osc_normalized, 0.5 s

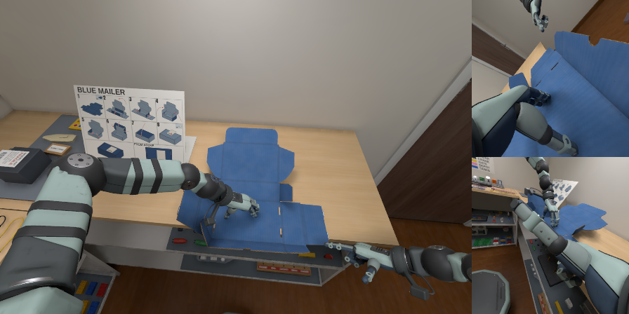R 316 -272 873, -36 43 -83, 74 67 3, 47, tips 103 16 35, 21 117 86, 5 34 54, -9 31 49. L 466 25 833, 1 -2 -100, -20 98 -2, 81, tips 12 11 103, 17 -88 105, 3 -90 104, -10 -90 102. Base. Head 6 49. Camera 130 7 1512, 66 7 -75, 11 -99 0

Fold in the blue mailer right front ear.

[-0.138, 0.299, -0.200, 0.000, 0.000, 0.000, -0.17, 0.000, 0.000, 0.000, 0.000, 0.000, 0.000, 0.000, 0.000, 0.000, 0.000, 0.000, 0.000, -0.002, -0.001, 0.001, 0.000, 0.000, 0.000, -1.00, 0.000, 0.000, 0.000, 0.000, 0.000, 0.000, 0.001, 0.000, 0.013, 0.000, 0.000, 0.000, 0.000, 0.000, 0.000, 0.000, 0.000]
